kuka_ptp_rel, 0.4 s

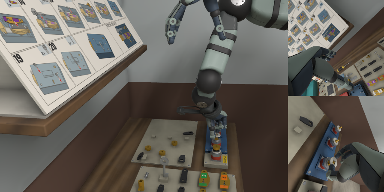R joints 108 9 26 97 64 -28 96, 393 -274 853, -12 6 -99, -46 -89 0, 12, tips 14 21 91, 15 55 92, 5 37 55, -8 35 49. L joints 164 1 45 99 42 -30 7, 487 21 1233, 0 0 -100, -100 0 0, 81, tips 13 10 103, 18 -89 104, 3 -89 105, -11 -90 102. Torso joints 775. Base. Camera 537 585 1320, 10 -93 -34, -99 -9 -6

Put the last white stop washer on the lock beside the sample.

R: PTP_REL {A1 -1.49, A2 -0.30, A3 -0.28, A4 -1.11, A5 -0.53, A6 0.53, A7 0.14}
R: GRIP(0.0)
